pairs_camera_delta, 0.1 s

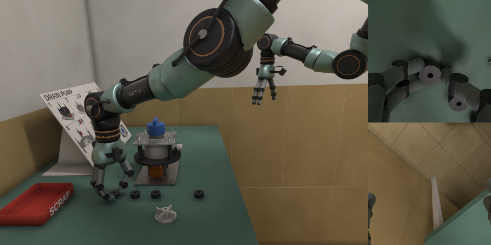R 353 -102 1067, 3 97 24, -72 19 -66, 126, tips 0 -75 146, 12 74 147, -12 74 147. L -185 185 652, 3 97 24, 74 -19 65, 16, tips 0 19 145, 12 -14 146, -12 -13 146. Base. Camera 349, -3 -97 -24

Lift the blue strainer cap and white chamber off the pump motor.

R: position x=+0 y=+0 z=+0 rotation rx=-0.1 ry=+0.0 rz=+0.0 | L: position x=+0 y=+0 z=+0 grip=-13 middle middle_x=+0 middle_y=+0 middle_z=+0 | base forward=+0 left=+0 turn_left=+0.0
